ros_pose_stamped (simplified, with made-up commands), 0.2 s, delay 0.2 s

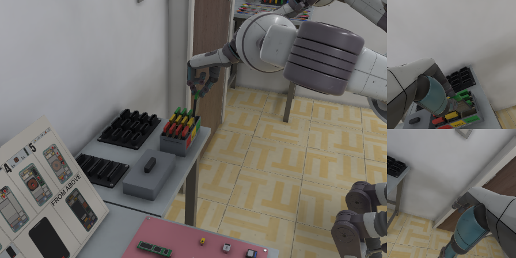R 601 -5 240, 0 0 -100, 100 0 0, 119, tips 21 -14 152, 30 130 154, 6 130 155. L 682 348 173, 16 6 -99, -90 -40 -17, 0, tips 21 -45 153, 24 -69 155, 9 -55 79. Base. Camera 84 1313 738, 45 -72 -53, -83 -55 4
right_pose: {position: {x: 0.6007, y: -0.0049, z: 0.2403}, orientation: {x: -0.707, y: -0.707, z: 0.000, w: 0.000}}
right_gripper: {position: 0.1190}
right_thumb: {thumb_x: 0.0213, thumb_y: -0.0135, thumb_z: 0.1519}
right_index: {index_x: 0.0300, index_y: 0.1296, index_z: 0.1536}
right_middle: {middle_x: 0.0057, middle_y: 0.1303, middle_z: 0.1545}
left_pose: {position: {x: 0.6815, y: 0.3484, z: 0.1733}, orientation: {x: -0.835, y: 0.543, z: -0.052, w: 0.067}}
left_gripper: {position: 0.0000}
left_thumb: {thumb_x: 0.0213, thumb_y: -0.0447, thumb_z: 0.1530}
left_index: {index_x: 0.0244, index_y: -0.0693, index_z: 0.1551}
left_middle: {middle_x: 0.0090, middle_y: -0.0546, middle_z: 0.0788}
base: {forward: 0.0000, left: 0.0000, turn_left: 0.000}

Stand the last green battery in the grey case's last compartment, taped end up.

right_pose: {position: {x: 0.6011, y: -0.0049, z: 0.2400}, orientation: {x: -0.708, y: -0.707, z: 0.000, w: 0.000}}
left_pose: {position: {x: 0.6815, y: 0.3485, z: 0.1222}, orientation: {x: -0.835, y: 0.543, z: -0.052, w: 0.066}}
left_gripper: {position: 0.0003}
left_thumb: {thumb_x: 0.0221, thumb_y: -0.0519, thumb_z: 0.1505}
left_index: {index_x: 0.0253, index_y: -0.0620, index_z: 0.1528}
left_middle: {middle_x: 0.0090, middle_y: -0.0546, middle_z: 0.0787}
